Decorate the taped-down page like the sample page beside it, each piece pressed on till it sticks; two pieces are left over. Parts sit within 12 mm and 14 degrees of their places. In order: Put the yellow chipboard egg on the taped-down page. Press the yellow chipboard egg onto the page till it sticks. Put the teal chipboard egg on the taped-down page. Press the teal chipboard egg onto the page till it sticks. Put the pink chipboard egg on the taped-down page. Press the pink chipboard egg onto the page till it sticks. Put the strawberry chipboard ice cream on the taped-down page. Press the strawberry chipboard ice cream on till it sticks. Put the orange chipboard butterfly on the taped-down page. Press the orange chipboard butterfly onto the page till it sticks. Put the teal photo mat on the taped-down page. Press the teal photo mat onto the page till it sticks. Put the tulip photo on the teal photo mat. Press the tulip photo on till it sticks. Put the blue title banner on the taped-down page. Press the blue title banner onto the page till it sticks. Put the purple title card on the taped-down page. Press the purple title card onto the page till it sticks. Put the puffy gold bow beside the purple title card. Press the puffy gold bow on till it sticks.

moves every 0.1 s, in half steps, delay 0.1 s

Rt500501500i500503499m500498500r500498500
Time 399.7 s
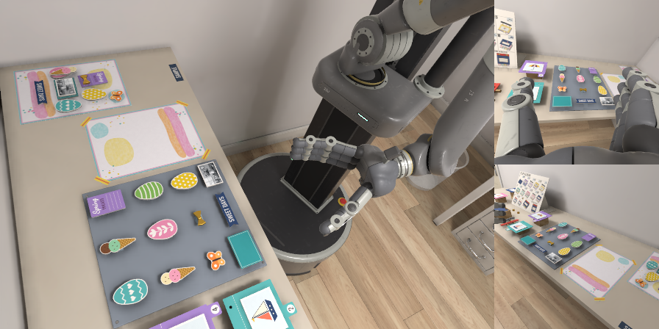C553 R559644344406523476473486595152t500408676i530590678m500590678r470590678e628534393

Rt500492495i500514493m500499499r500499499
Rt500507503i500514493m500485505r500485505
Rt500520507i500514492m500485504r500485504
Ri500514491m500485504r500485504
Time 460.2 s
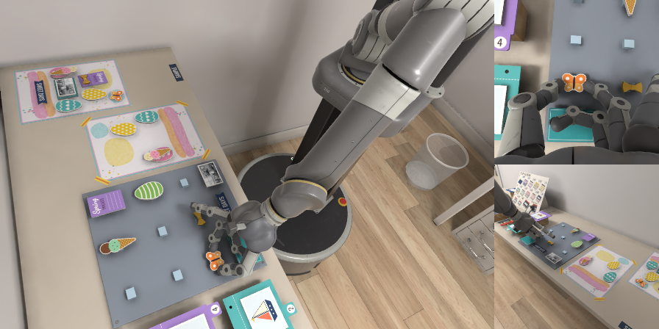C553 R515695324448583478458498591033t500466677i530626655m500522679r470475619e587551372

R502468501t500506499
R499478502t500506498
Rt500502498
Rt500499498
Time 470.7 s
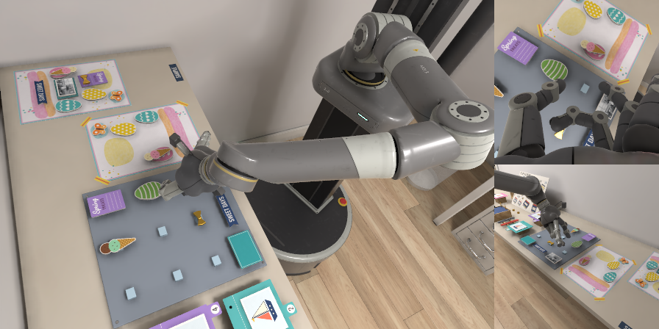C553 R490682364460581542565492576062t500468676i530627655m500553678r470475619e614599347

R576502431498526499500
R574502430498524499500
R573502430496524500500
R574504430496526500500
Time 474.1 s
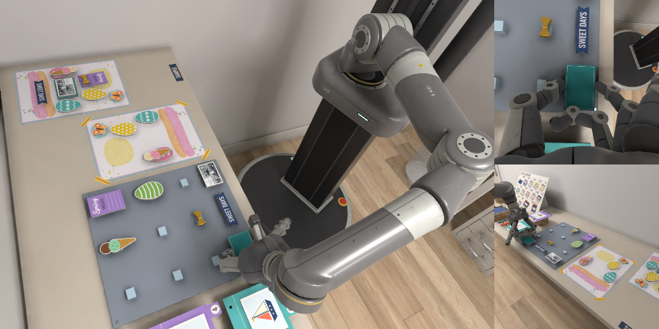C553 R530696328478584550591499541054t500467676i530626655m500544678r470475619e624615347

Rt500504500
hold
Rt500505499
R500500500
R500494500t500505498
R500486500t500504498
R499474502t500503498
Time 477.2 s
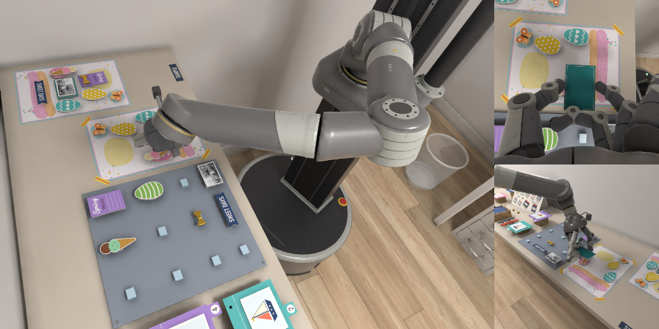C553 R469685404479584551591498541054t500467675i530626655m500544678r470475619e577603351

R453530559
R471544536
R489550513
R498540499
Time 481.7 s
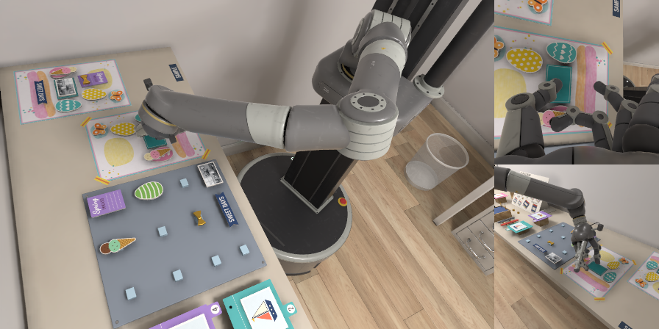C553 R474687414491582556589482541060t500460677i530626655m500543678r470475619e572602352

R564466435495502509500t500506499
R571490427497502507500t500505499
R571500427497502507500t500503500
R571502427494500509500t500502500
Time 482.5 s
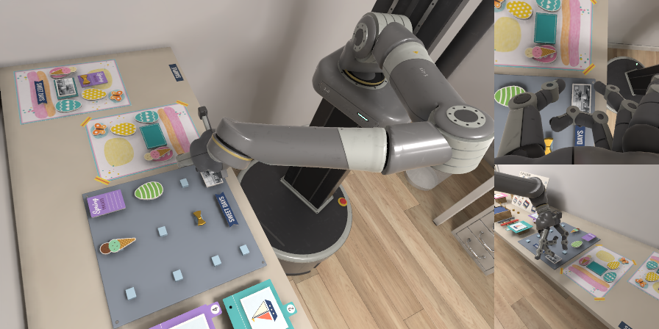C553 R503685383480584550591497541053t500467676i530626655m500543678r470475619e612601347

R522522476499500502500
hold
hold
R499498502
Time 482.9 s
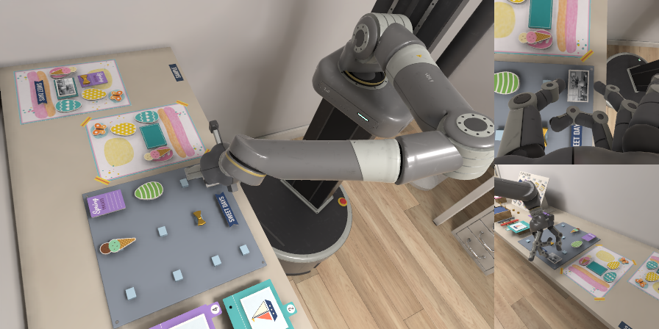C553 R506687380479584550591498541053t500467676i530626655m500543678r470475619e616603347

R500502500
R501516503
R500530504
R499532504
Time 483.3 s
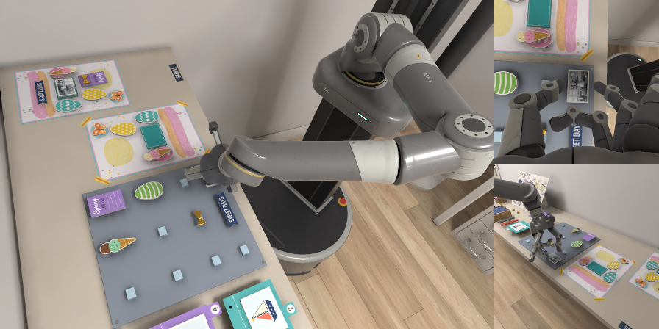C553 R506691381480584550591498541053t500467676i530626655m500543678r470475619e615605346

R499528502
R502522501
R502516501
R502510501
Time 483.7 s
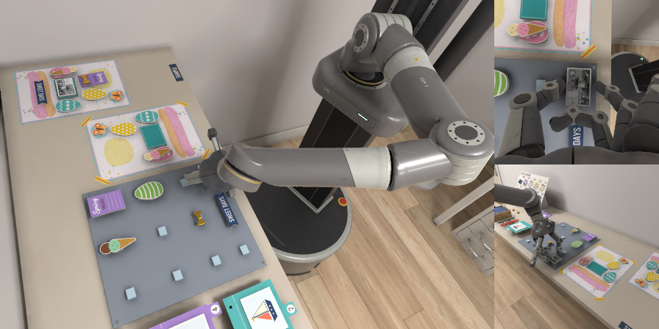C553 R506696381480584550591498541053t500467676i530626655m500543678r470475619e615608346

R503504503
hold
R504502501t500501500
hold
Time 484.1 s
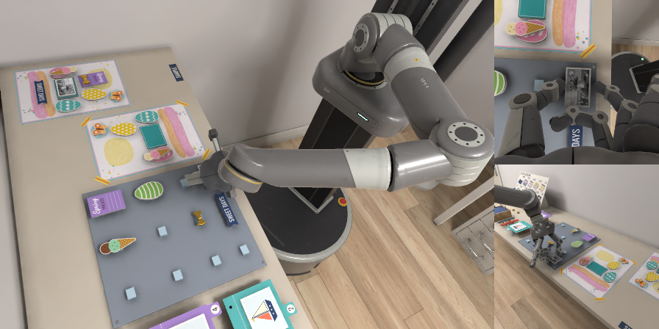C553 R507696381479584549591498541053t500466676i530626655m500543678r470475619e615608346

Rt500502500
Rm500495500
hold
Rt500503499m500495500
Rt500504499m500495500
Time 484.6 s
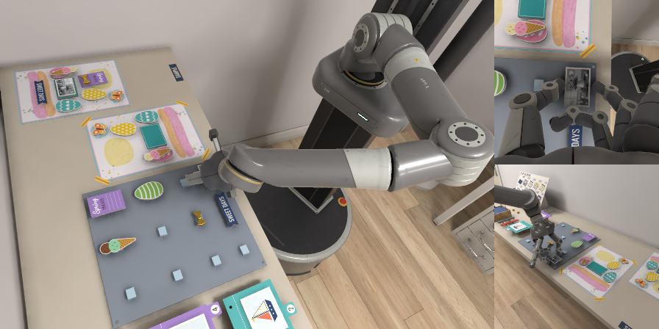C553 R507696381479584549591499541049t500466676i530626655m500539678r470475619e616608346

Rm500495500
Rt500505499m500495500
Rm500495500
Rm500495500
Rm500494499
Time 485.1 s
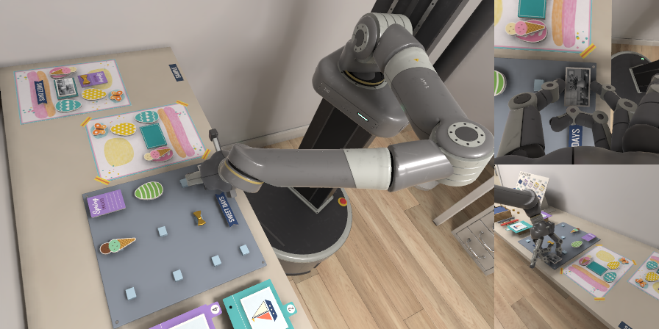C553 R507696381479584549591498541044t500467676i530626655m500534679r470475619e616608346

Rm500493499
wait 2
R500494500
R500486500
R500474500t500501500m500495499
R500468500m500493499
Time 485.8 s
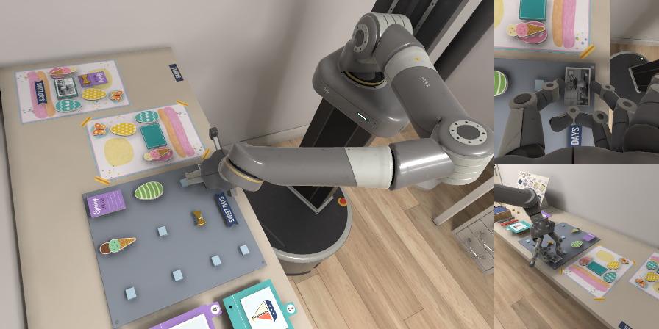C553 R507693381480584549591498541044t500467676i530626655m500534679r470475619e616606346

R500478500
R500492500
Rt500503499m500493499
Rt500505498
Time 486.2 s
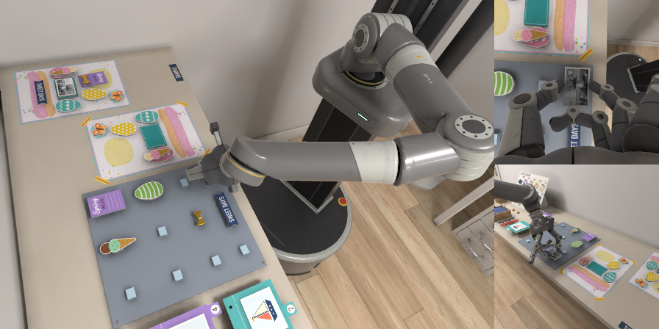C553 R507690381480585549591498541044t500465676i530626655m500533679r470475619e616604346

R497498503
R486482509
R470468521
R449472538
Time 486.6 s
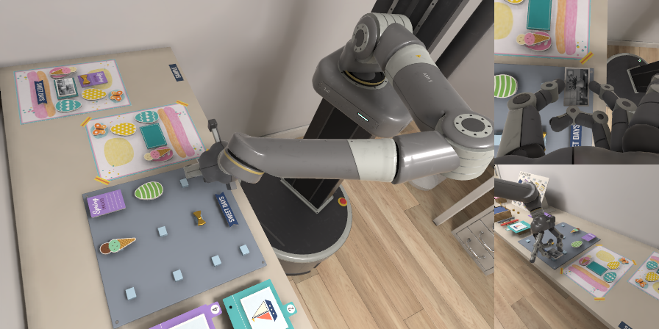C553 R504687384480584550591498541044t500466676i530626655m500533679r470475619e613602346

R430484552498498499500
R422494557
R422498557
R422500557
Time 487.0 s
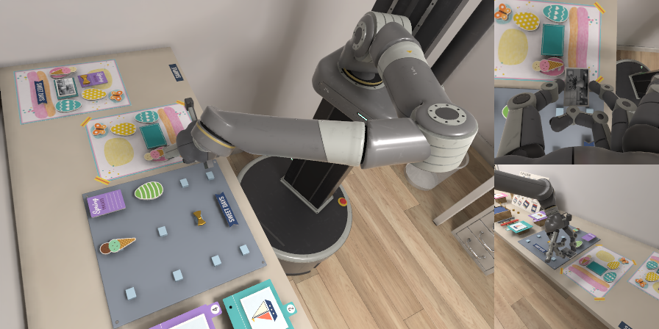C553 R487684395480585549591498542044t500466676i530626655m500533679r470475619e596600347

R421500559
R421500559
R424504556
R435520545
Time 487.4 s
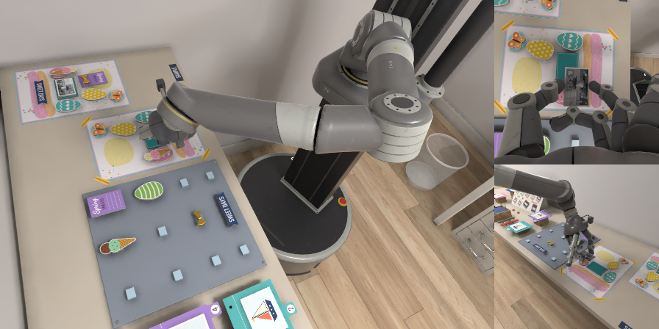C553 R470685408480585549591497541044t500466676i530626655m500533679r470475619e576601351

R452536535
R473546520
R492546505
R501536498
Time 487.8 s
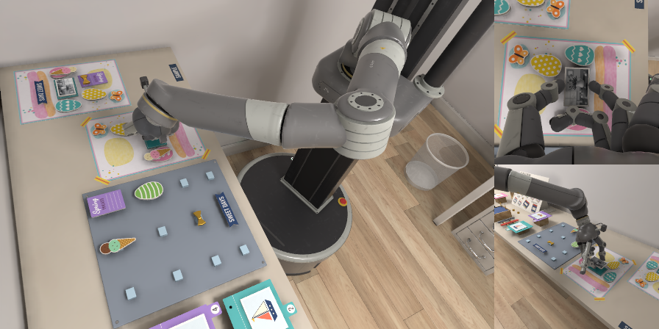C553 R463694413480585549591498542044t500466676i530626655m500533679r470475619e568607354

R503526499
R502514501
R500504500
Rt500501500m500497499
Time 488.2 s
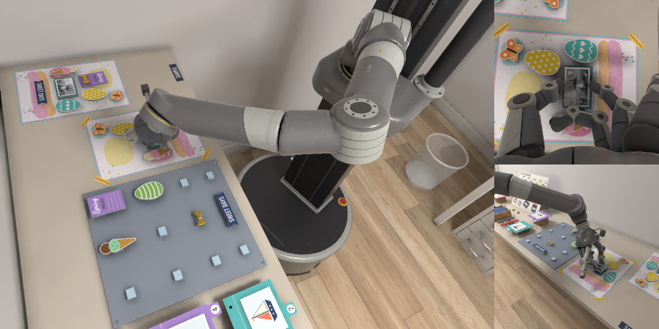C553 R463697413479585549591498542044t500466676i530626655m500533679r470475619e568609353

Rt500502501m500496499
Rt500504501m500504500
Rt500505501m500505500
Rt500506500m500505500
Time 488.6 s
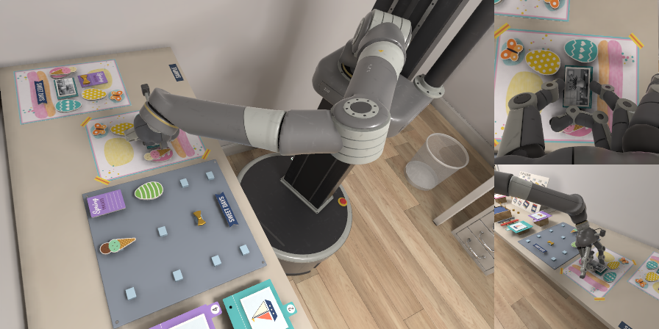C553 R463697413479585549591498542046t500467677i530626655m500537679r470475619e568609353

Rt500505499m500506500
Rt500504498m500506500
Rt500500498
Rt500497498m500501500
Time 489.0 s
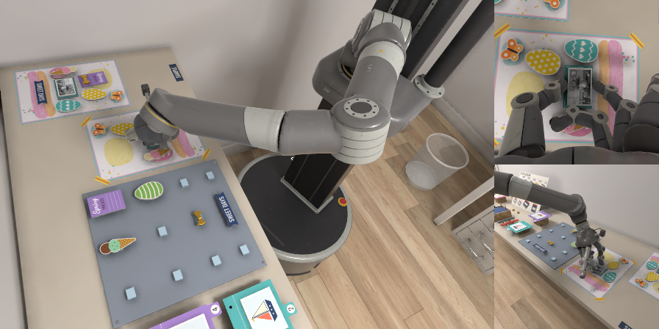C553 R463697413479585549591498542049t500471675i530626655m500543679r470475619e568609353

Rm500499500
Rt500495500m500498500
Rt500498501m500499500
Rm500500499
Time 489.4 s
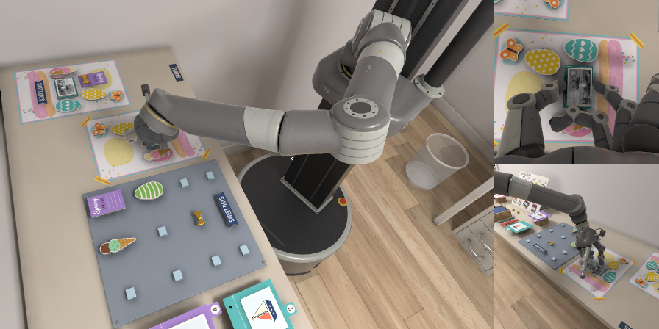C553 R463697413479585549591498542052t500467675i530626655m500542678r470475619e568609353

hold
Rt500501501
R500496500501500498500t500501502
R502478501505500493500t500502502
R507460503506500490500t500501501
R522466509506500485500t500500499
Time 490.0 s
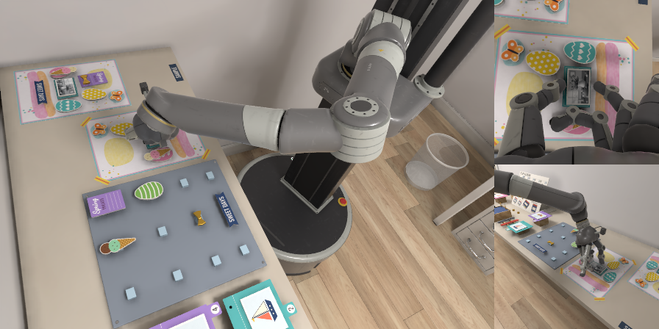C553 R464693413483584551591493542051t500468677i530626655m500542678r470475619e567607354

R537486516507500481500
R537502516508500484500
R528512511507500488500
R515518506504500491500
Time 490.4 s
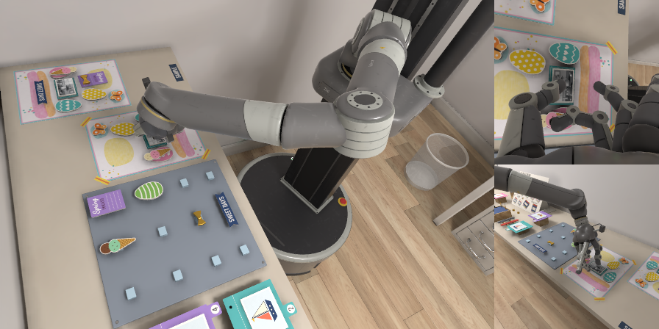C553 R471692416492583555589481542052t500468676i530626655m500542678r470475619e568605354

R503520503
R499514502
Rt500497501
Rt500496502
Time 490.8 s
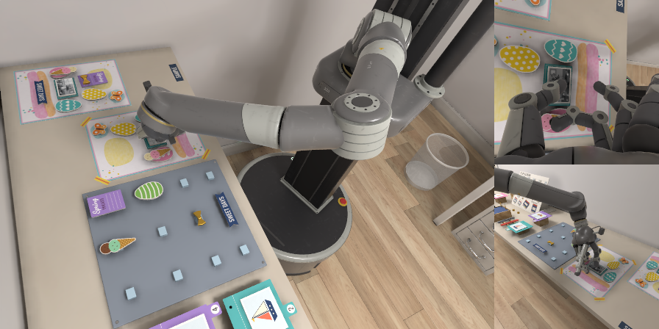C553 R472694417493583555589480542050t500469675i530626655m500542678r470475619e567606354

Rt500494502
Rt500495502m500490500
Rt500496501m500492501
Rt500495502m500492501
Rt500494502m500492501
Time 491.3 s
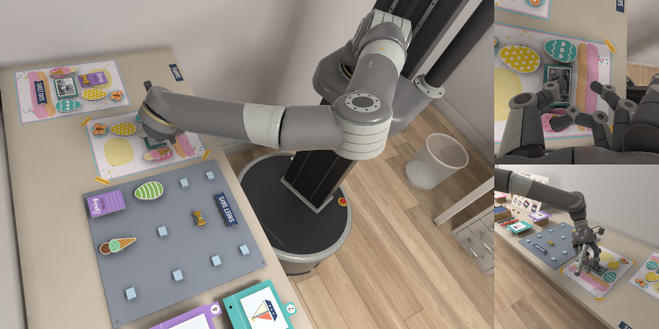C553 R472694417493583555589480542043t500469675i530626655m500535679r470475619e567606354

Rt500493502m500491500
Rt500492502m500491499
Rt500491503m500490499
Rm500491499
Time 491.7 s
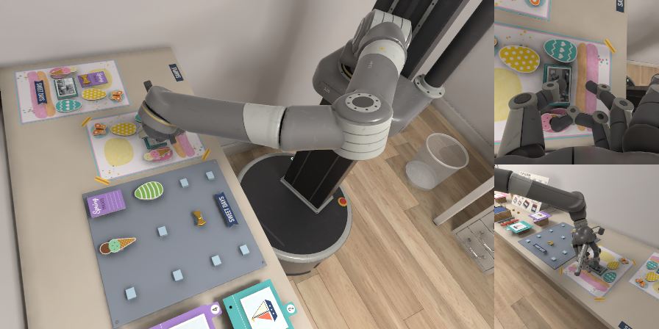C553 R472693417493583555589480542033t500468675i530626655m500524679r470475619e568606354

Rt500490503
Rm500497500
hold
Rt500491501
R499512502
R500506500t500492501
R503480499501500498500t500492501
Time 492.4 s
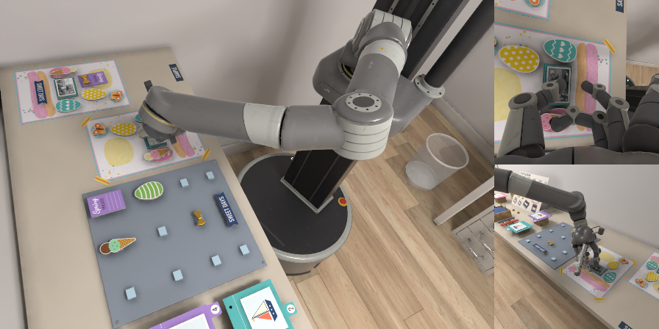C553 R472693417493583555589480541028t500467675i530626655m500518678r470475619e568606354

R506452490500500500500t500494501
R528442466499500504500t500501500
R551454436496500505500t500505500
R563474421496502505500
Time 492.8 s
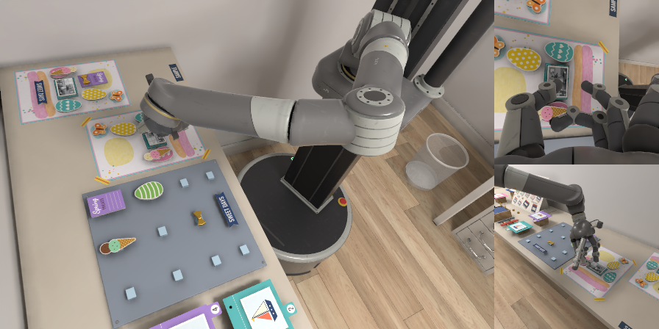C553 R476684412491584554589482542033t500462677i530626655m500518678r470475619e577599351

R567492417499502504500t500504499
R567500417499500504500
R568502415496500505500
R568502415496502505500t500501500
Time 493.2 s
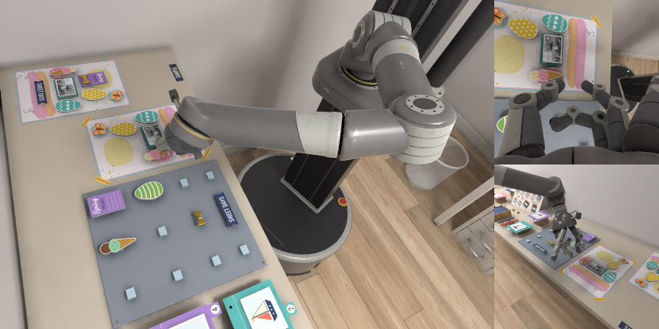C553 R491682393488584552590487542029t500467676i530626655m500518678r470475619e597598347

R569502415496502505500
R568500415496500505500
R568500415497500503500
R567504417497500503500
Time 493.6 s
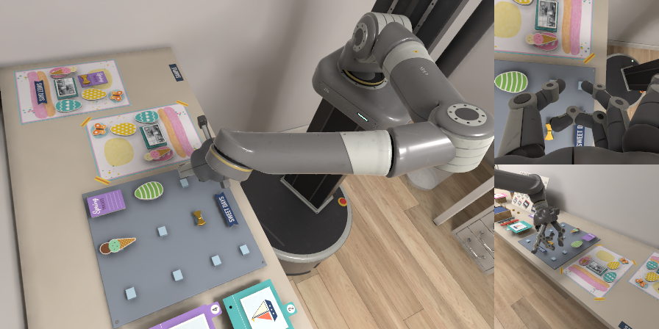C553 R507682374484585550590492542028t500467676i530626655m500518678r470475619e615599347

R563510421496500505500
R554522433
R541530450497502501500
R519522473
